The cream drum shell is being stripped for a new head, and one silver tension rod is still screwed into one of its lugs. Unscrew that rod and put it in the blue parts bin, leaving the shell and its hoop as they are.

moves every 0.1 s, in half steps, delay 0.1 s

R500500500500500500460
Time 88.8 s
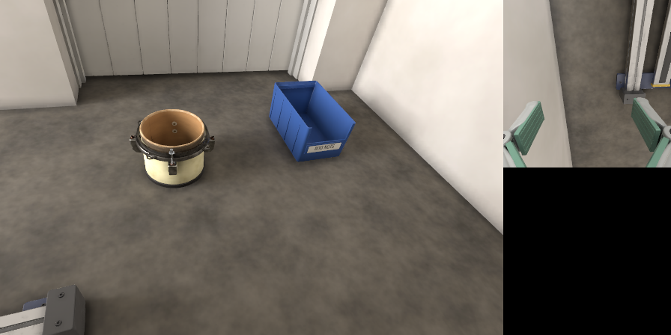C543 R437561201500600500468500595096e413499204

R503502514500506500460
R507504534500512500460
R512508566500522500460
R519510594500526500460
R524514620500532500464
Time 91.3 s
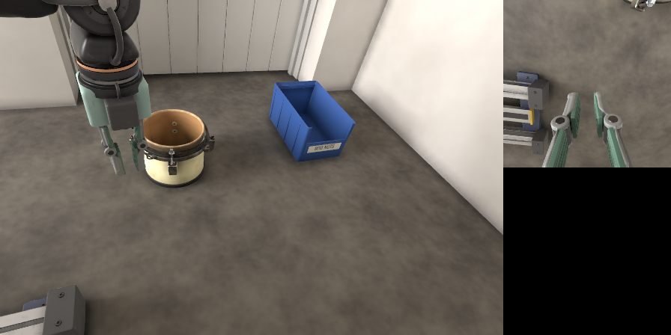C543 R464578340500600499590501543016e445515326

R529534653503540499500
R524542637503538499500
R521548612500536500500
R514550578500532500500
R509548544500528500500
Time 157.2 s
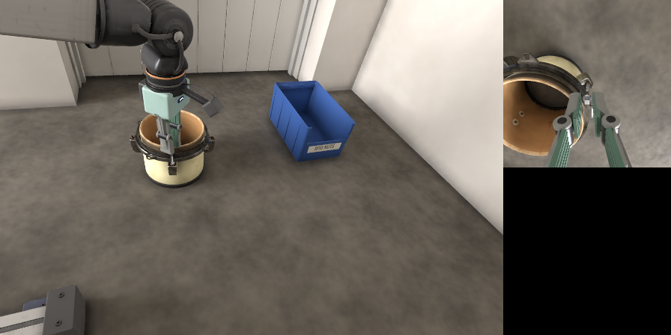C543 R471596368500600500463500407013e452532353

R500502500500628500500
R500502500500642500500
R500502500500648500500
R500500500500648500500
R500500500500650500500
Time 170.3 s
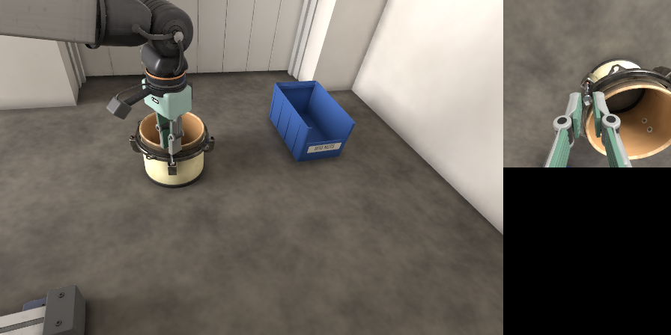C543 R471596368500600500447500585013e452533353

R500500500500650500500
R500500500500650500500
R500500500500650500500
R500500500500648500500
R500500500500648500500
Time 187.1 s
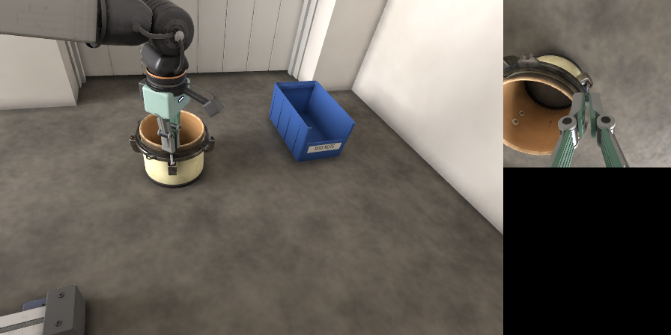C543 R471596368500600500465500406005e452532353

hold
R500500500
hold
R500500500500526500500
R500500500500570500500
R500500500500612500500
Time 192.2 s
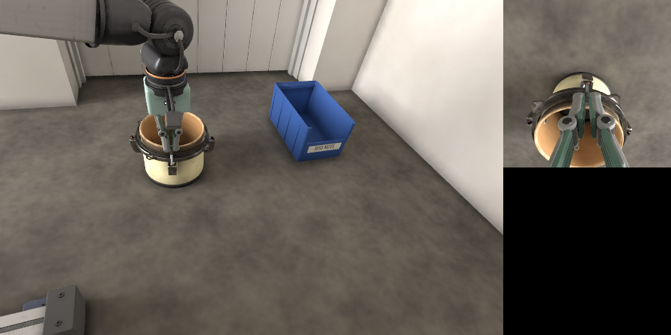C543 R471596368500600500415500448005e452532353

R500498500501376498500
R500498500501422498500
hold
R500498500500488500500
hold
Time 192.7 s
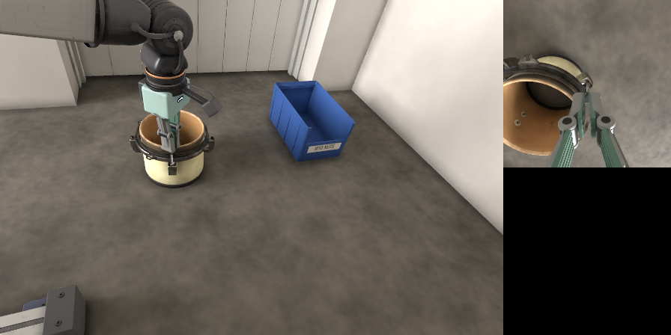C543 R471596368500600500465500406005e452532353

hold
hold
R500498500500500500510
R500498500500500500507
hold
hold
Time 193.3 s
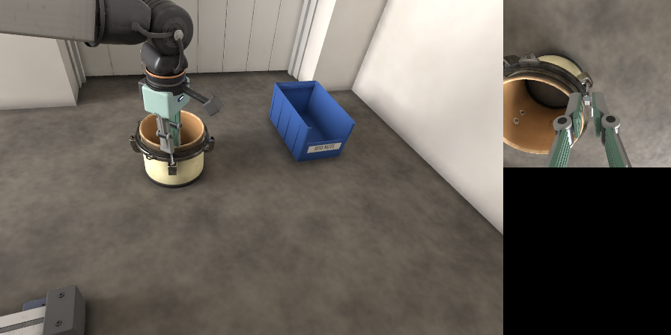C543 R471595368500600500466500406016e452532353

R500500500500508500500
R500500500500548500500
R500500500500594500500
R500500500500628500500
R500502500500642500500
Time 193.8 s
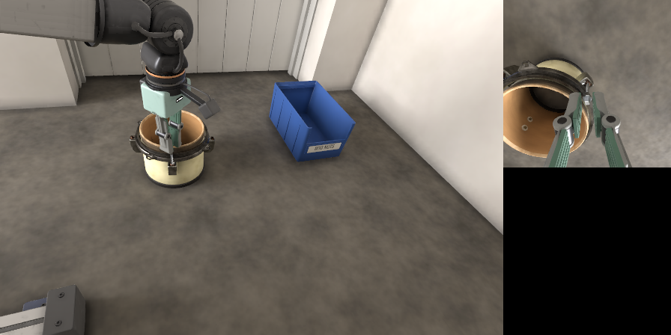C543 R471595368500600500431500428013e452532353

R499502502500648500500
R499502502500650500500
R500500500500650500500
R500500500500650500500
R500500500500650500500
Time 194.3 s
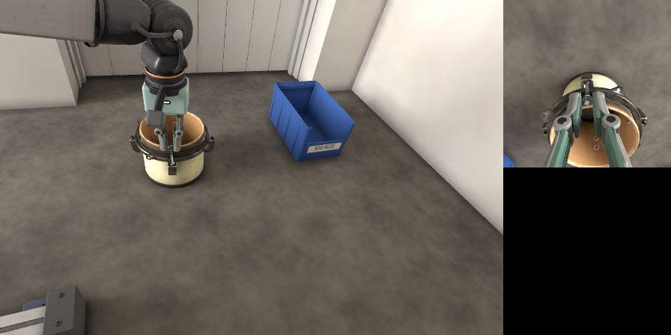C543 R471595368500600500401500515013e452532353

R500500500500650500500
R500500500500648500500
R500500500502648501500
R500500500502650501500
R500500500500650500500
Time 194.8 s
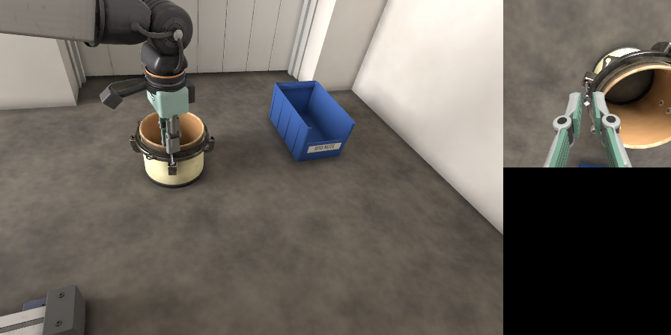C543 R471595368500600500476500597013e452532353

R500500500500650500500
R500500500500650500500
R500500500500650500500
R500500500500650500500
R500500500500650500500
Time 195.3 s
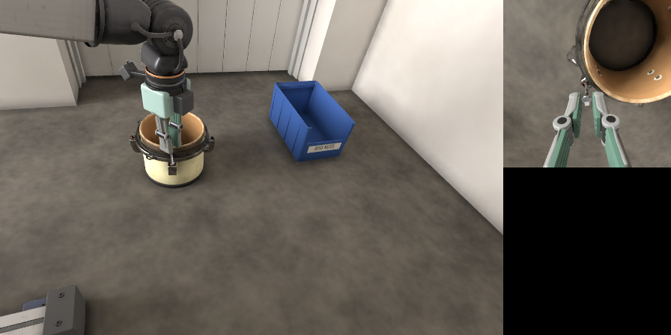C543 R471596368500600500566500575013e452532353

R500500500500648500500
R500500500500648500500
R500500500500642500487
R500500500500602500500
R500500500500556500500
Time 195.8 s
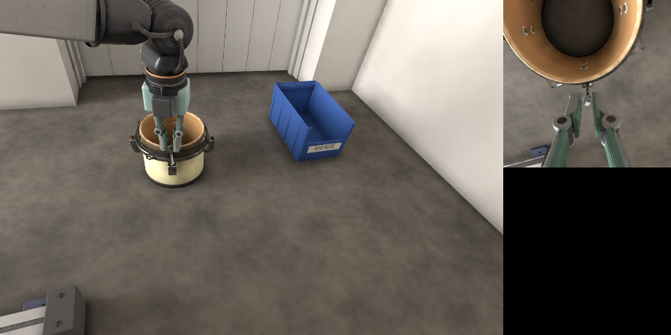C543 R471596368500600500598500481012e452532353

hold
R500500500500498500500
R500500500500454500500
R500500500500408500500
R500500500500372500500
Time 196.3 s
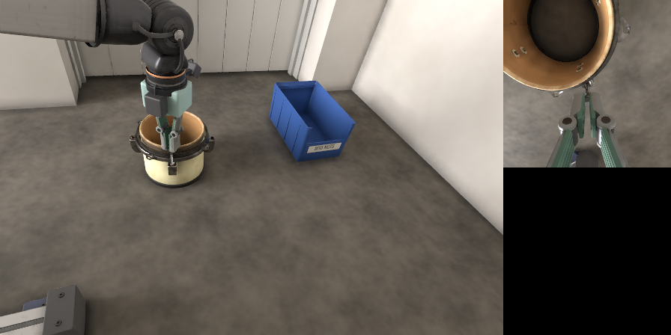C543 R471596368500600500598500479005e452532353

R500500500500358500500
R500500500500352500500
R500500500500352500500
R500500500500350500500
R500500500500350500500
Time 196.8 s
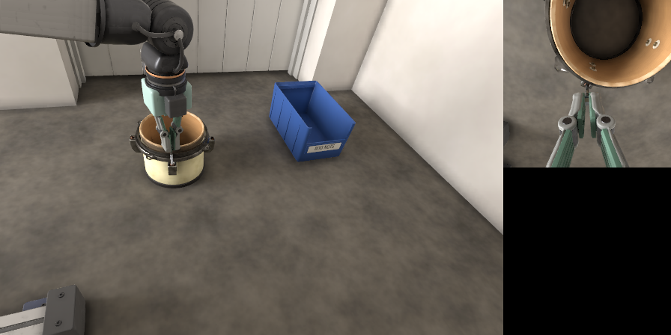C543 R471595368500600500570500572005e452532353

R500500500500350500500
R500500500500350500500
R500500500500350500500
R500500500500350500500
R500500500500350500500
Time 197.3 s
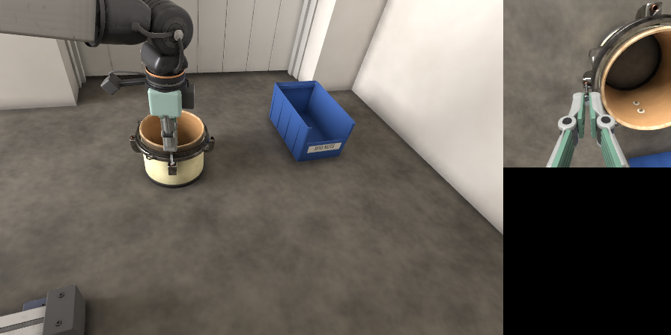C543 R471595368500600500470500595005e452532353

R500500500500352500500
R500500500500352500500
R500500500500350500500
R500500500500350500500
R500500500500350500500
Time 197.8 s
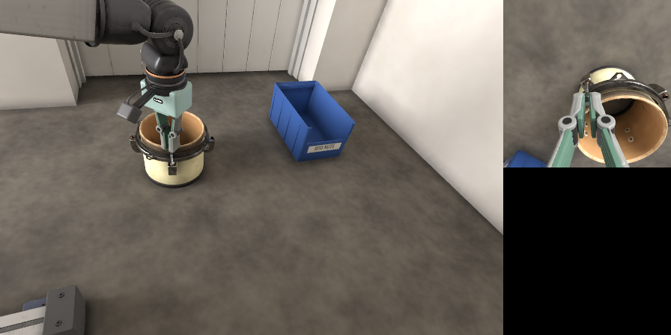C543 R471595368500600500402500520005e452532353

R500500500500350500500
R500498500500350500500
R500498500500350500500
R500498500500358500500
R500498500500398500500
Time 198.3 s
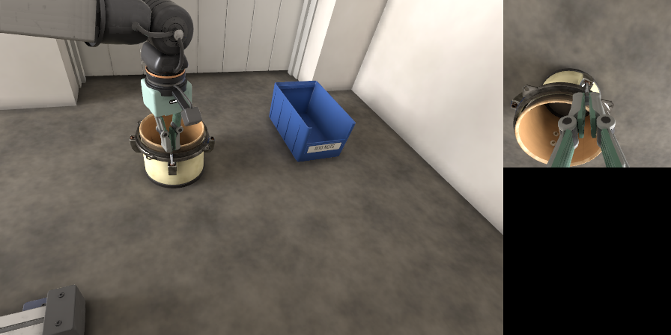C543 R471595368500600500444500417005e452532353

hold
hold
hold
hold
hold
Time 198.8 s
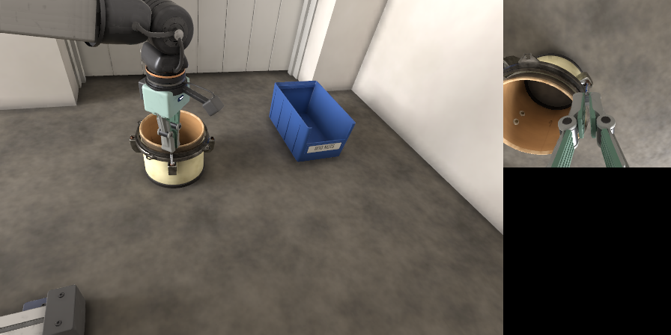C543 R471595368500600500465500406005e452532353

R500498500500500500510
R500498500500500500507
hold
hold
R500500500500524500500
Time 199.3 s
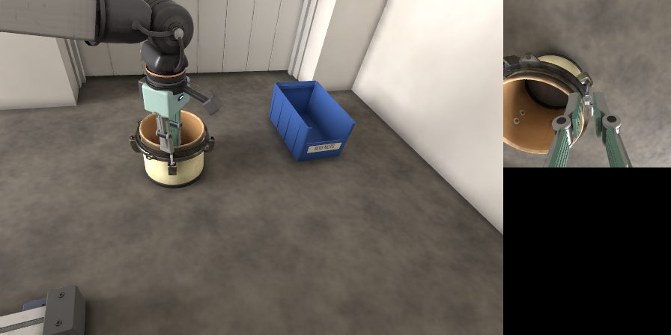C543 R471595368500600500465500406013e452532353

R500500500500570500500
R500500500500612500500
R500502500500638500500
R500502500500646500500
R500502500501648498500
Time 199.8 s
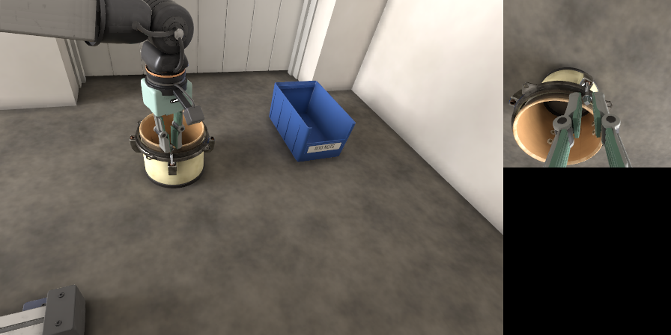C543 R471595368500600500412500453013e452532353

R500500500500650500500
R500500500500650500500
R500500500500650500500
R500500500500650500500
R500500500500650500500
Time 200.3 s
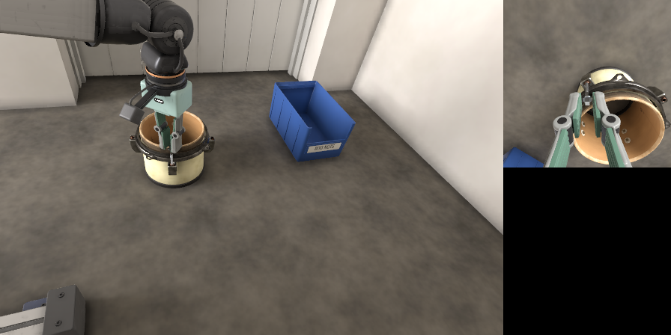C543 R471595368500600500423500564013e452532353

R500500500500650500500
R500500500500648500500
R500500500500648500500
R500500500500650500500
R500500500500650500500
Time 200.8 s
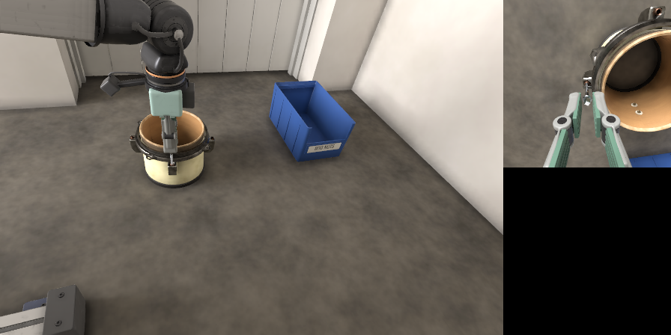C543 R471595368500600500508500600013e452532353

R500500500500650500500
R500500500500650500500
R500500500500650500500
R500500500500650500500
R500500500500650500500
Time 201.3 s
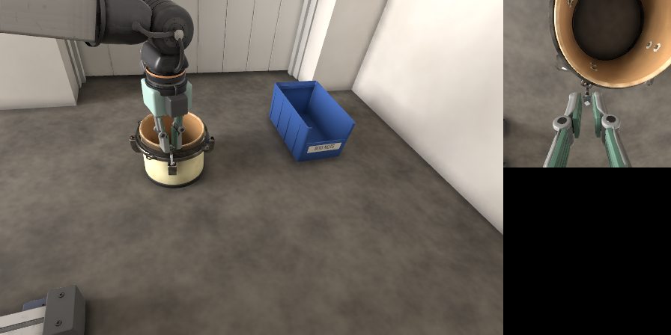C543 R471595368500600500591500541013e452532353

R500500500500648500500
R500500500500624500487
R500500500501578498500
hold
hold
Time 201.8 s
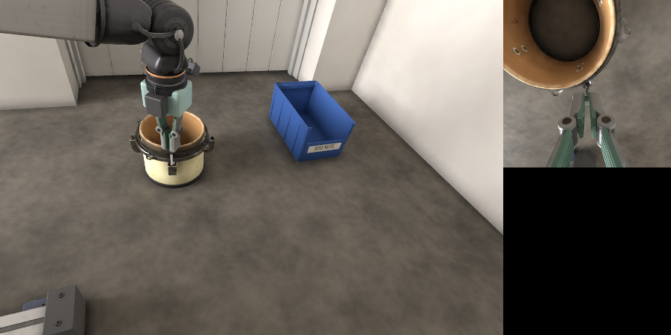C543 R471595368500600500594500467005e452532353

R500500500500478500500
R500500500500430500500
R500500500500386500500
R500500500500362500500
R500500500500354500500
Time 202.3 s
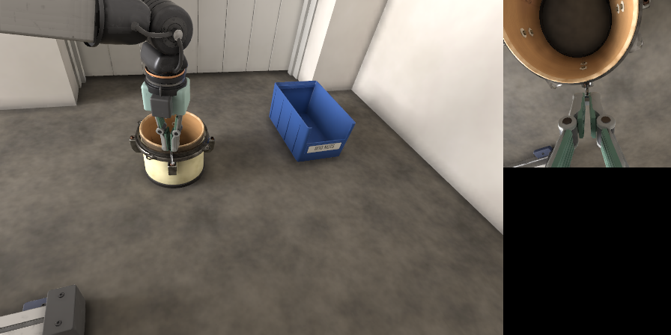C543 R471595368500600500596500527005e452532353

R500500500500352500500
R500500500500352500500
R500500500500350500500
R500500500500350500500
R500500500500350500500
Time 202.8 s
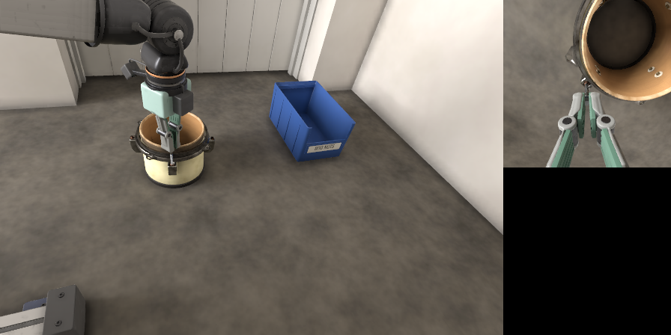C543 R471595368500600500523500597005e452532353

R500500500500350500500
R500500500501350498500
R500500500501350498500
R500500500501350498500
R500500500500352500500
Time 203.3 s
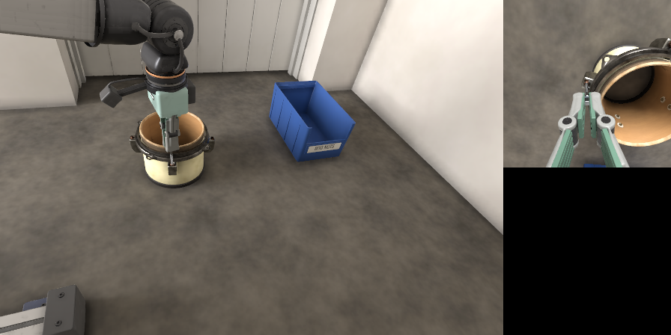C543 R471595368500600500426500567005e452532353

R500500500500352500500
R500500500500350500500
R500500500501350498500
R500500500501350498500
R500500500501350498500
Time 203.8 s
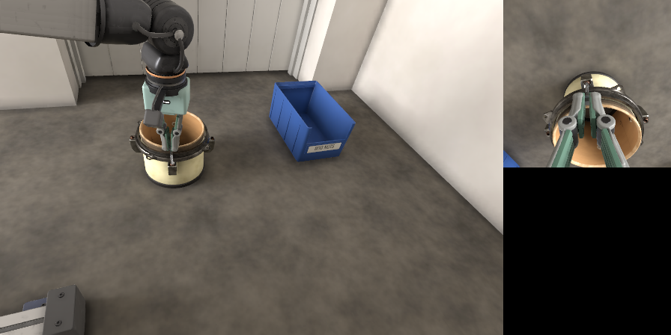C543 R471595368500600500403500477005e452532353

R500498500500350500500
R500498500500350500500
R500498500500376500500
R500498500501422498500
hold
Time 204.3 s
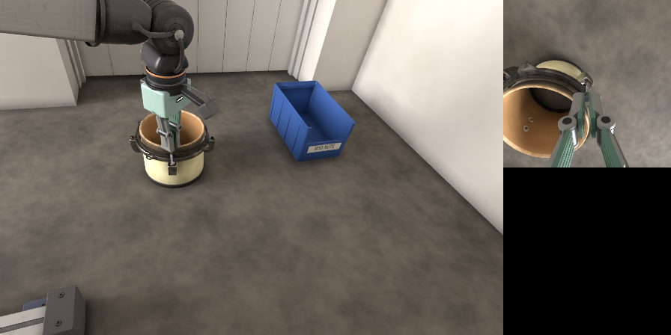C543 R471595368500600500461500408005e452532353

hold
hold
hold
R500498500500500500510
R500498500500500500507
hold
